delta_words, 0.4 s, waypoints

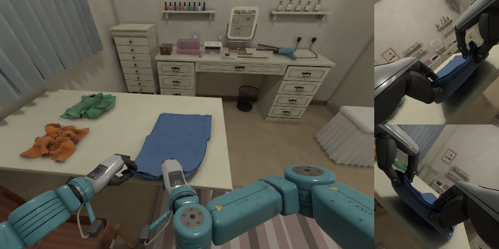R -61 435 261, -21 85 47, -15 -51 85, 0, tips 16 38 123, 22 54 125, 8 53 125. L -175 433 272, 27 86 44, -28 51 -81, 0, tips 17 -40 123, 21 -56 125, 2 -52 124. Base. Head -5 41. Camera 1305, 0 66 76, 100 0 0

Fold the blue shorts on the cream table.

R left 1 up 38 near 7 tipnear 8 close 1t504535481i496474486m497487493 L up 37 near 6 tipnear 9t504465481i498526487m503512494 B500500500
